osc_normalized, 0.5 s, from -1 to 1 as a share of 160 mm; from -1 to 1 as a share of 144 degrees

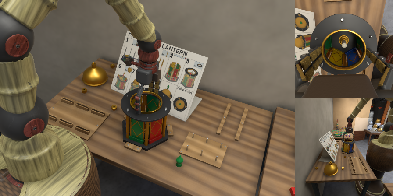R 490 -75 166, 0 0 -100, -99 -17 0, 127. Base. Camera -234 -559 929, 64 42 -65, 58 -81 4

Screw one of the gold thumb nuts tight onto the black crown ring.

[-0.002, -0.002, 0.035, 0.000, 0.000, 0.000, -1.00, 0.000, 0.000, 0.000]
